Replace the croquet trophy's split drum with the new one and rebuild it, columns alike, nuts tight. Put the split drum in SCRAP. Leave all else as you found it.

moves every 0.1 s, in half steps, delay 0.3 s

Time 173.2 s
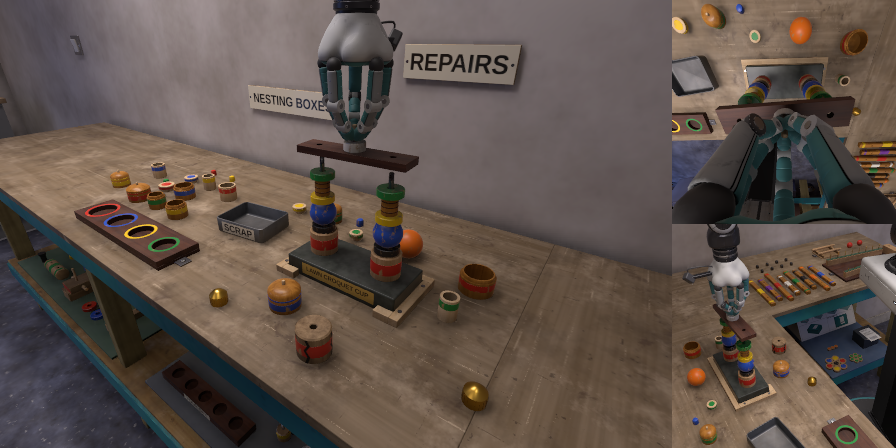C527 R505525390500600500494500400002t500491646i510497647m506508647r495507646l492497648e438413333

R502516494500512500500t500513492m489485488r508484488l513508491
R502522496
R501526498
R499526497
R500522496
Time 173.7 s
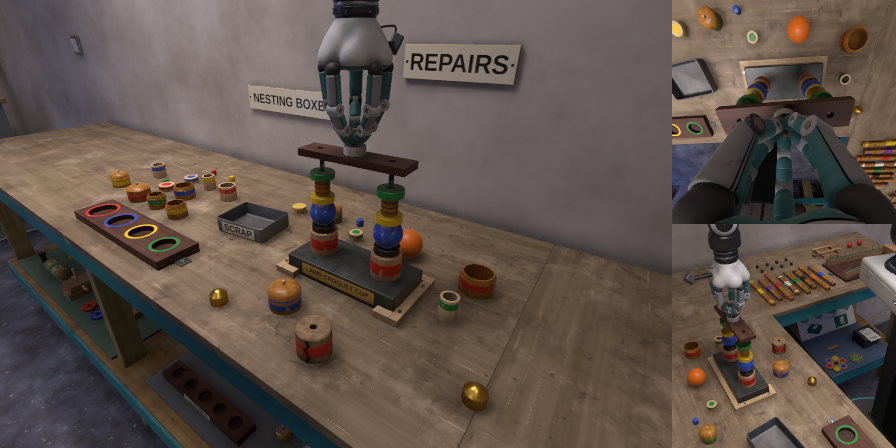C527 R505527390500600500490500401002t500491646i510497647m506508647r495507646l492497648e438413333

R500512496503502499500i488506493l519506488
hold
R499498497500500500500
hold
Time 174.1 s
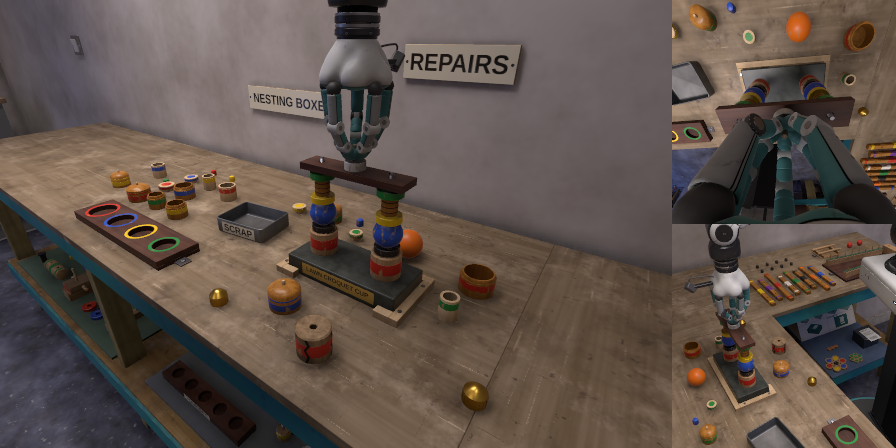C527 R506533390500600499489499401002t500491646i510497647m506508647r495508646l492497649e440415335

hold
R499500497t500510494i491505494m492488491r507489492l514504491
R499500497500498500500t500503498i497502498m497496497r502496497l505501497
Rt500499500i501500500m500501500r499500500l500500499
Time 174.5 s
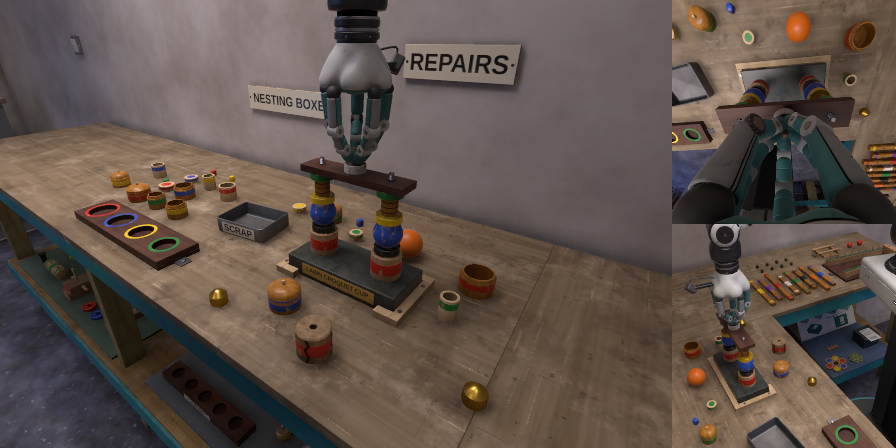C527 R506534390500600500488500401002t500491646i510497648m506508647r495507646l492497648e440415335

R499500497500500500500l499500500
Rt500499500i501500500m500501500r499500500
Rm501500500r500501500l499500500
Rt500497499i503499499m502502499r499502499l497499499
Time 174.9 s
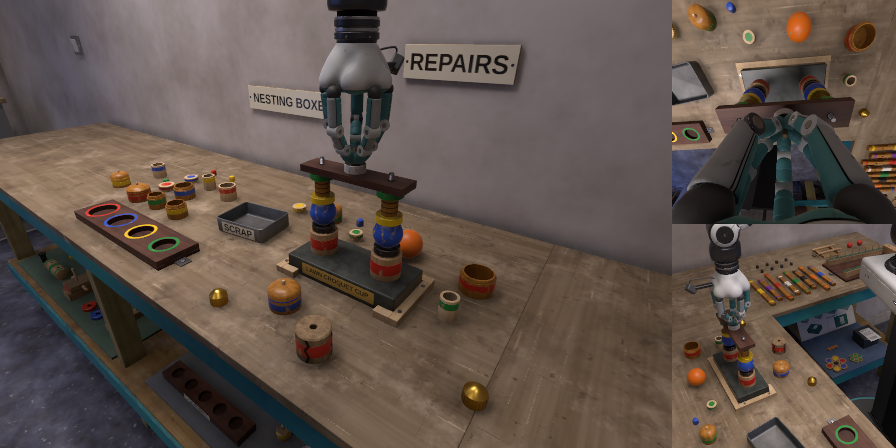C527 R506534390500600500489500401005t500490646i511496648m507509647r494508646l491497648e440415335

R499496497t500493499i508498498m504505499r496506499l491497498
R499478497t500490500i510497498m506508499r493509500l488496498
R501456494t500489501i510497499m507509500r492511501l488496499
R506450485500486500500t500488501i510497501m507509501r492511502l489496501
R514456471500468500500t500489501i510497501m507509501r493510501l489496501
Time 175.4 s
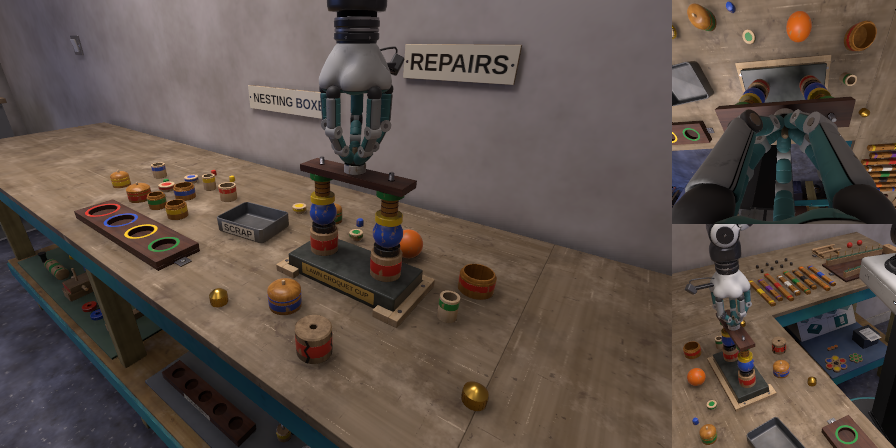C527 R505534390500600500489500401011t500486646i514495647m508511646r493510645l488496647e440415335

R528484445500446500500t500491500i509497500m505508500r495508500l491497500
R538510421502428501500i506498500m503505500r497504500l494498500
R543526416502418501500
R540530422501414498500
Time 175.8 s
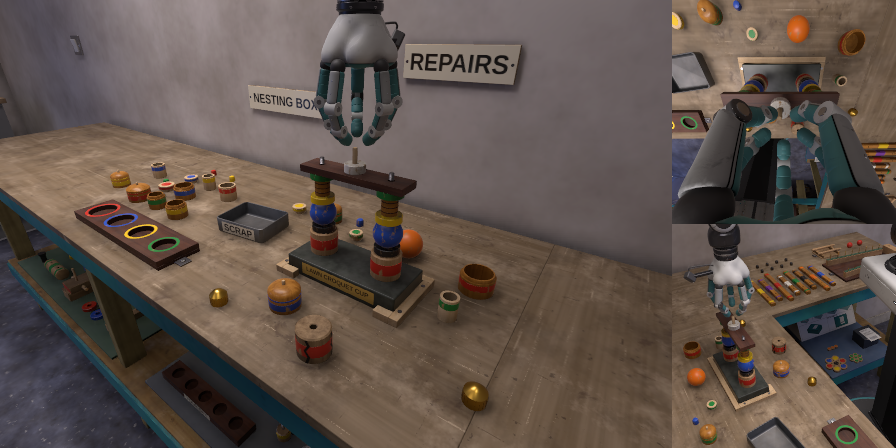C527 R507525387500600500500500400039t500472647i526492647m516521647r484522647l475492647e438412331

R534532430499412497500
R529532436498412499500
R528532440500410500500
R528534445500408500500
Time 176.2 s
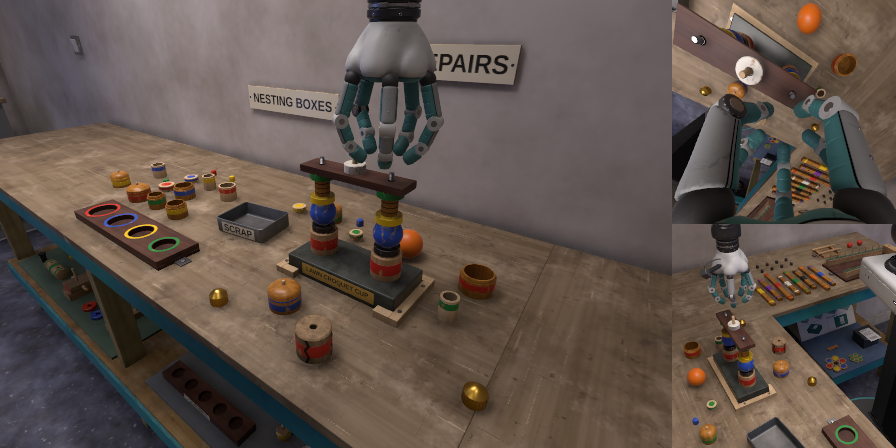C527 R516529371500600501555501417049t500467646i531490647m519526646r481526646l469490647e442412326

R527534446501408498500
R527532448501408498500
R525534447498408499500
R524536449498406499500
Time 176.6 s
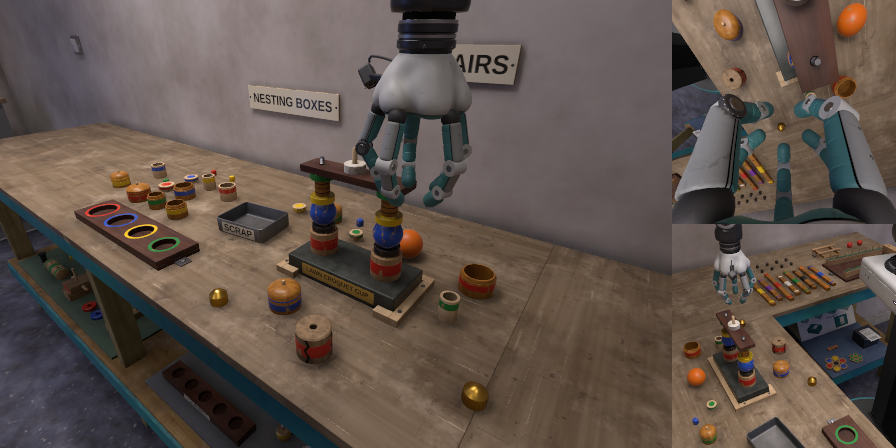C527 R522537358499600500595501470049t500467646i531490647m519526646r481526646l469490647e447415323

R524538449501406498500
R524542449501408498500
R525546447501408498500
R525554447498408499500
